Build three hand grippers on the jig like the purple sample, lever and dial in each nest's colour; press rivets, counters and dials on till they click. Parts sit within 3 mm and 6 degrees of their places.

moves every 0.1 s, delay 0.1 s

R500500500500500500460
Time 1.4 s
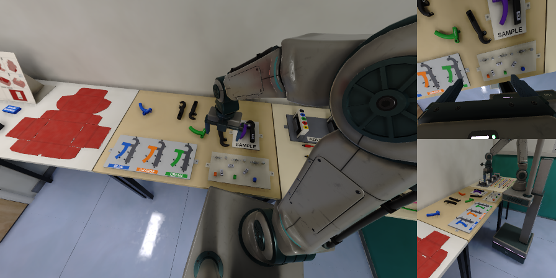C557 R514631339500600500596500472110e542520273

R501504504500499500460
R501509509500497500462
R502519520500494500500
R503531531500491500500
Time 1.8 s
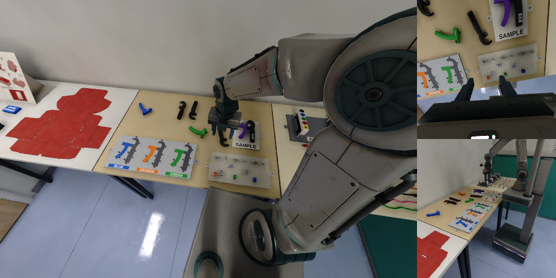C557 R514633341500600500597500475057e542521276

R505540540500488500500
R505544544500487500500
R505544545501486500500
R504545546501486500500
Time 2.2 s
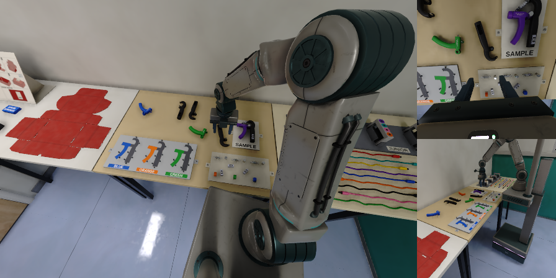C557 R516650358500600499600500491057e542529297

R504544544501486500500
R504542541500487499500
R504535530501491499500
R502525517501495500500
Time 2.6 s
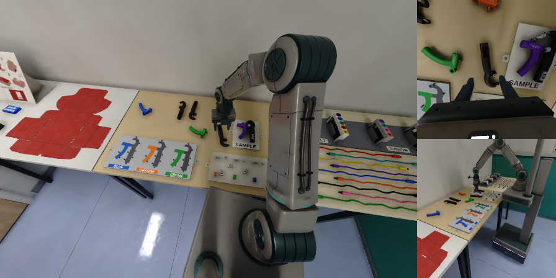C557 R518668376500600499599500510057e542544319

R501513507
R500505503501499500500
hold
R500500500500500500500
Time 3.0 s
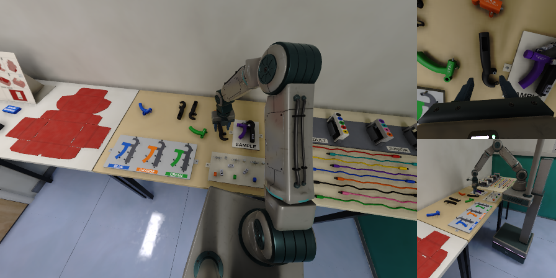C557 R518674379500600500599500513057e542550325

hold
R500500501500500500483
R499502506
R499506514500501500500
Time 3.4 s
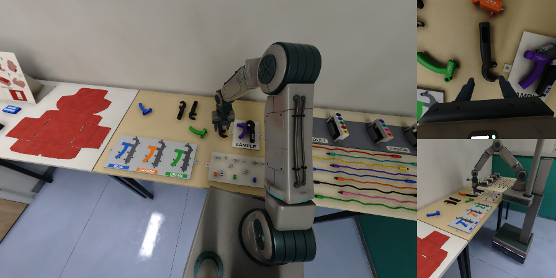C557 R518674379500600500599500513042e542550325

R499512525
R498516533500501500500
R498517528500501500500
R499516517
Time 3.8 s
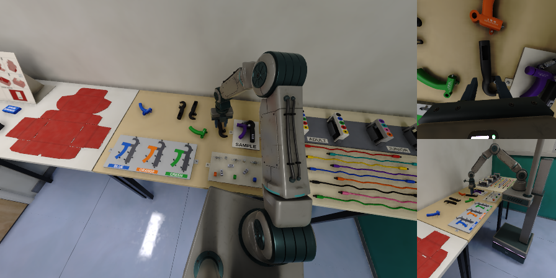C557 R517679390500600500599500512040e541557331

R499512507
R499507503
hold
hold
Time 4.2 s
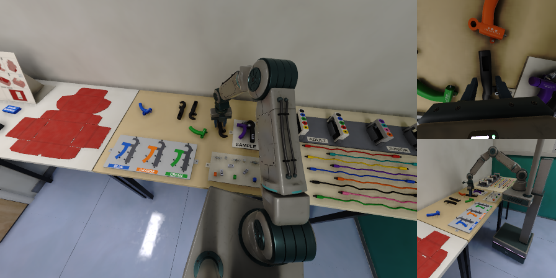C557 R517683393500600500599500511040e540563335

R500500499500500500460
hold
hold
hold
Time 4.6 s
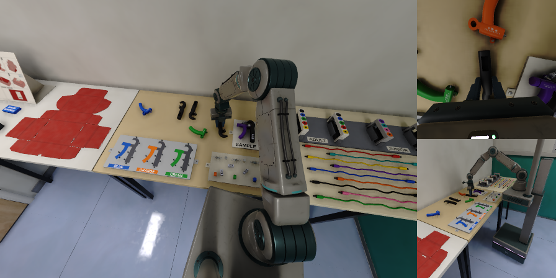C557 R517683393500600500599500511025e540563335

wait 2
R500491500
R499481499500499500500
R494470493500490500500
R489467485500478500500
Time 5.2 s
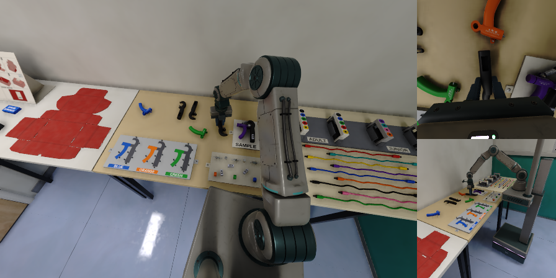C557 R516678393500600500599500513025e540561333

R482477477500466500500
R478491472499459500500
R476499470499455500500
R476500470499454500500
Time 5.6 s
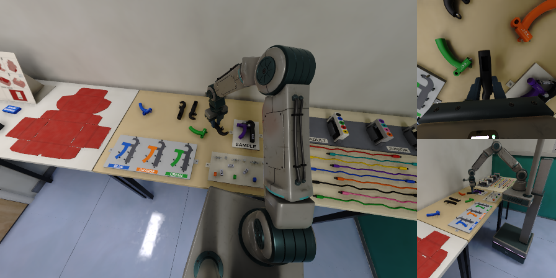C557 R508670383500600500580500560025e542553328

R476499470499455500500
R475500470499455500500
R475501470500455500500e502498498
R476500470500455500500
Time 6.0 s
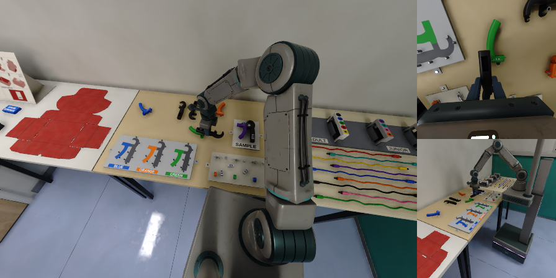C557 R498670370500600500525500597025e542551325

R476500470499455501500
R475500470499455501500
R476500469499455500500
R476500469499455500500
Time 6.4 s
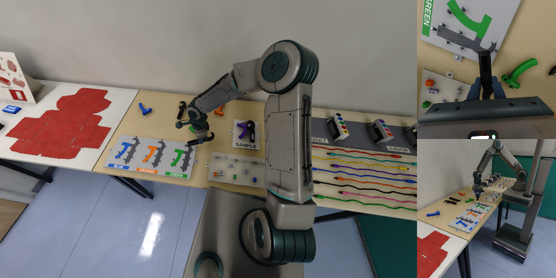C557 R488670358500600500460500592025e542550325

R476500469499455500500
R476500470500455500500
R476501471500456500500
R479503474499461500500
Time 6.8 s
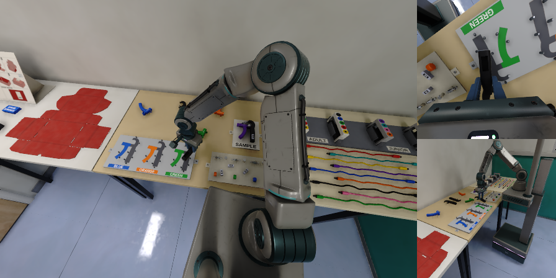C557 R477670345500600500412500547025e539551326

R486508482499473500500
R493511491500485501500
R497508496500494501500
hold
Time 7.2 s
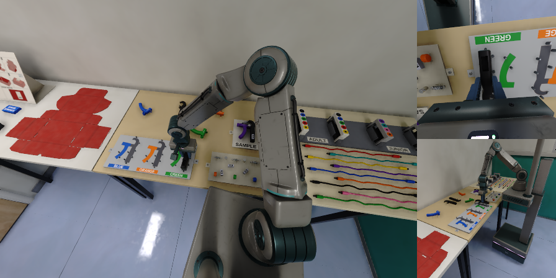C557 R472674338500600500401500514025e536555328

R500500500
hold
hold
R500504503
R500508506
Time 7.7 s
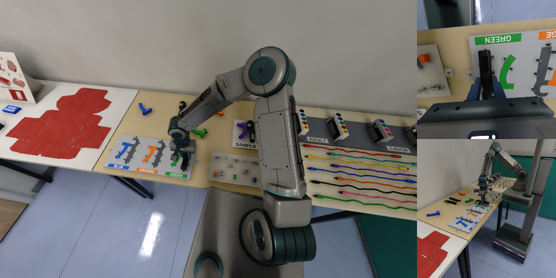C557 R472674338500600500401500514025e535555329

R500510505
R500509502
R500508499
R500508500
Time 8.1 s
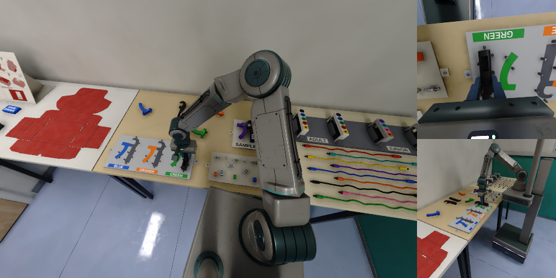C557 R472678340500600500401500514025e534558331

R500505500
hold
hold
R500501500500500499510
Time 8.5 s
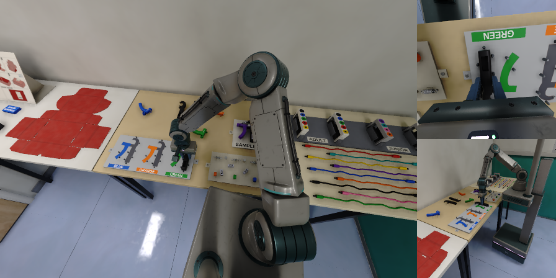C557 R472680340500600500401500514025e533559331

R500501500500500499508
hold
hold
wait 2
R501491499
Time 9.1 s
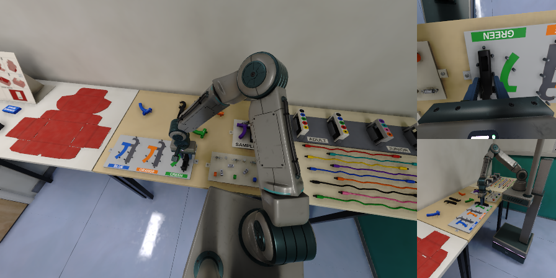C557 R472680340500600500401500514033e533559331

R501479500
R504461502500501500500
R511450505500502500525e528473482
R526450511500504501500
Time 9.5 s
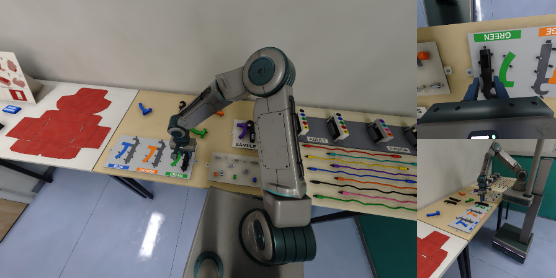C557 R473671340500600500401500515033e537554328

R541458518500505500500
R553469523500507500500
R559478525499508500500
R563485527499509500500
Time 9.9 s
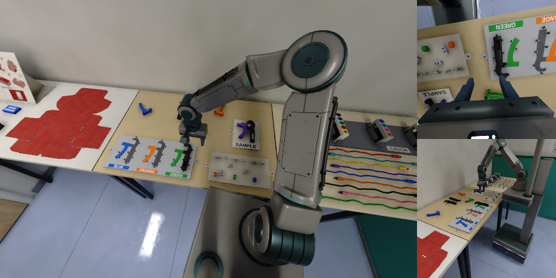C557 R488654347500600501402500522058e553544319

R565488528500509500500
R565489528500508500500
R565489527500508500500
R563490527500508500500e533503487
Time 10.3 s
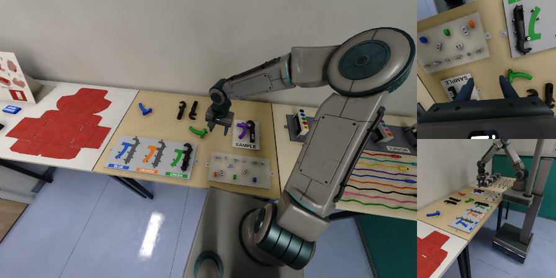C557 R515648358500600500406500534058e570540310

R558490525500508499500e528504489
R544492519500506499500
R528495512500504499500
R513498506
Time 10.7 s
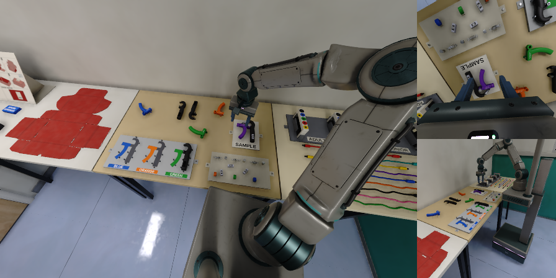C557 R538643368500600500410500544058e581542306

hold
R501500500
R500500500
hold
B499500504
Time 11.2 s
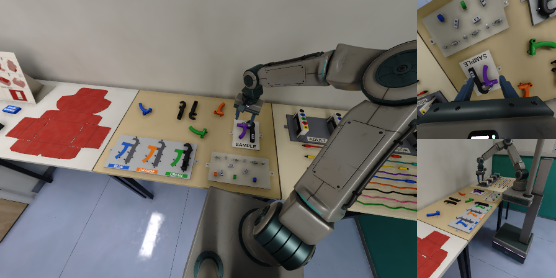C557 R542643370500600500411500545058e583542305

B496500510
B493500519
B490500528
R499500499 B488500536
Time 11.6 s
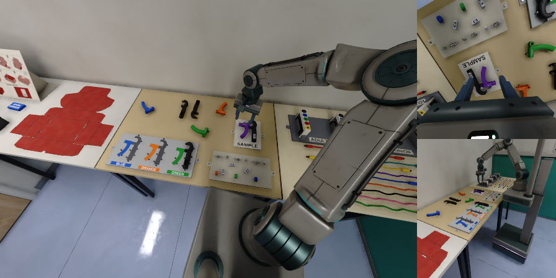C557 R542643370500600500411500545058e583542305

B485499543
B482499549
R499499500 B480499554
B478499559
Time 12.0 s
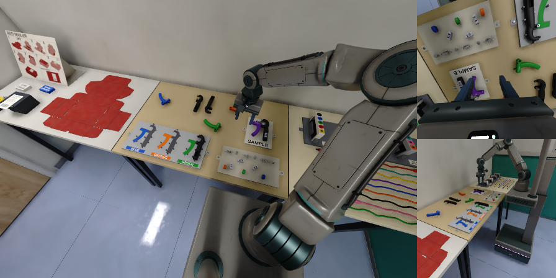C557 R542643370500600500411500545058e583542305

B476499566
B475498571
R499500499 B473498576
B472498579
